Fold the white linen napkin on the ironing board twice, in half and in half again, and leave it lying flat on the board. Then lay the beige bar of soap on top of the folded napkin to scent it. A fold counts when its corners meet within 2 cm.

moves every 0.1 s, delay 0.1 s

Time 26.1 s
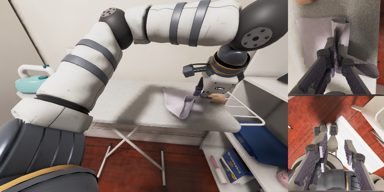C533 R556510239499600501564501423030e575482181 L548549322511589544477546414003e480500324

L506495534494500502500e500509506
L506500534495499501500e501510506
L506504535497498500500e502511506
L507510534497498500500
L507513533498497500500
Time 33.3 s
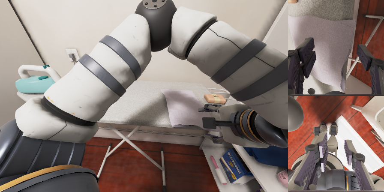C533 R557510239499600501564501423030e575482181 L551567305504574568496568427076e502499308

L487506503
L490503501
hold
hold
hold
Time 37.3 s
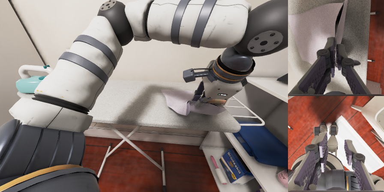C533 R557511239499600501564501423030e575482181 L545551317506589545486545412003e482497320

L498487506500478502500
L494484511501479500500e506496493
L488482518503480499500e498497498
L483481525504482498500
L481481530504484498500
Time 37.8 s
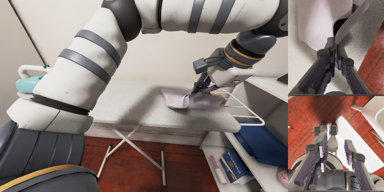C533 R557510239499600501564501423030e575482181 L542543322489588545517547413003e483494317

L480486532504487498500
L482490532503490498500
L488495521502494499500
L495498509
L500500501501500500500
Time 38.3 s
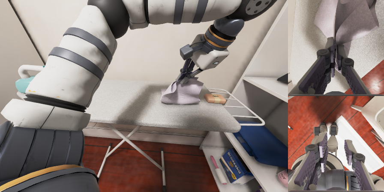C533 R557510239499600501564501423030e575482181 L534538335484587546533549419003e477493319

hold
L500500500
hold
hold
hold
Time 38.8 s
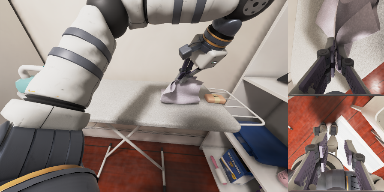C533 R557510239499600501564501423030e575482181 L534538335484587547533550420003e477493319

hold
hold
hold
hold
hold
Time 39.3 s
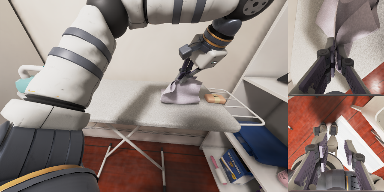C533 R557510239499600501564501423030e575482181 L534538335484587547533550420003e477493319

L503504509503506502500e501505504
L506508517505513504500
L508512523506517505500
L509514524505517504500
L511517524505517503500
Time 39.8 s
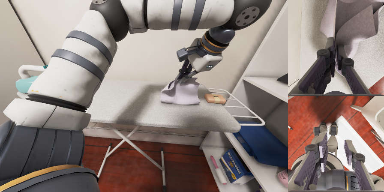C533 R557511239499600501564501423030e575482181 L536542341488583554517555418003e477496322

L512519523505516502500
L508515515504511501500
hold
L500501501
hold
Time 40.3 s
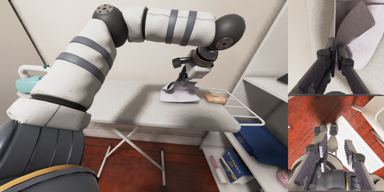C533 R557510239499600501564501423030e575482181 L540548349496580560501560420003e476499324

hold
hold
hold
hold
hold
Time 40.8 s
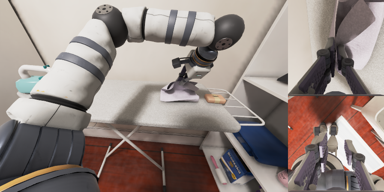C533 R557510239499600501564501423030e575482181 L540548349496580560501560420003e476499324

hold
hold
hold
hold
hold
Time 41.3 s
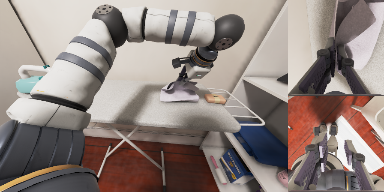C533 R557510239499600501564501423030e575482181 L540548349496580560501560420003e476499324

hold
hold
L501497503492501499500
L501495505484501499500e495508506
L500494507478501498500
